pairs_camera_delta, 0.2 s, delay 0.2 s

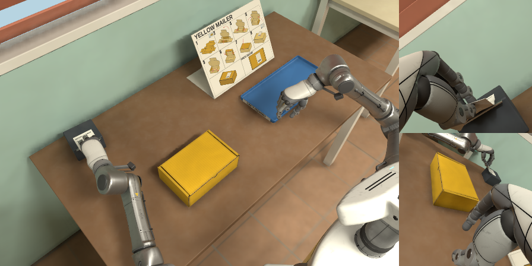R 319 -64 1246, -14 63 76, -97 8 -24, 20, tips 14 25 134, 16 76 135, 7 47 80, -11 44 71. L -393 45 1242, -41 -4 91, 40 89 22, 0, tips 17 -43 133, 24 -56 135, 6 -56 134, -12 -52 130. Base. Camera 1901, 0 -61 -79

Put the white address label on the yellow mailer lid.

R: position x=-1 y=+0 z=+1 rotation rx=+0.0 ry=+0.1 rz=+0.0 grip=+1 thumb thumb_x=+0 thumb_y=+0 thumb_z=+0 index index_x=+0 index_y=+1 index_z=+1 middle middle_x=+0 middle_y=+0 middle_z=-1 ring ring_x=+0 ring_y=+0 ring_z=+0 | L: position x=+6 y=-30 z=-53 rotation rx=-0.1 ry=+0.1 rz=+0.0 thumb thumb_x=+0 thumb_y=-11 thumb_z=-4 index index_x=-1 index_y=+6 index_z=-3 middle middle_x=+0 middle_y=+2 middle_z=-1 ring ring_x=+0 ring_y=-1 ring_z=+1 | base forward=+0 left=+0 turn_left=+0.0
